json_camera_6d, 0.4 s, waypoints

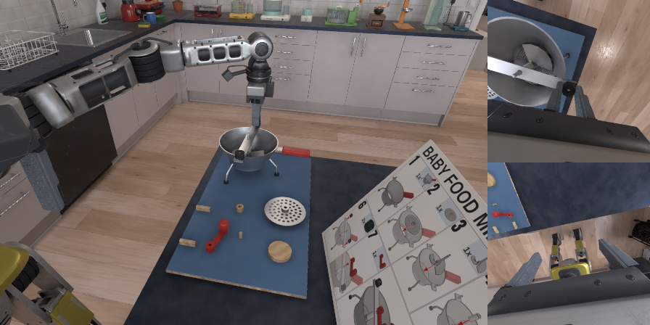R -216 73 270, -2 82 57, -18 55 -81, 110. L 37 -128 890, -2 82 57, 17 -56 81, 24. Base. Camera 1438, 2 -82 -57
{"right": {"position": [-0.216, 0.073, 0.270], "rotation": [0.983, 0.116, -0.142, -0.183, 0.554, -0.812], "gripper": 0.110}, "left": {"position": [0.037, -0.128, 0.890], "rotation": [-0.986, -0.108, 0.128, 0.167, -0.558, 0.813], "gripper": 0.024}, "base": [0.000, 0.000, 0.000]}

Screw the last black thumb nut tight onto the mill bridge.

{"right": {"position": [-0.216, 0.074, 0.270], "rotation": [0.983, 0.116, -0.142, -0.183, 0.554, -0.812], "gripper": 0.110}, "left": {"position": [0.037, -0.128, 0.889], "rotation": [-0.482, -0.503, 0.718, 0.876, -0.263, 0.404], "gripper": 0.000}, "base": [0.000, 0.000, 0.000]}
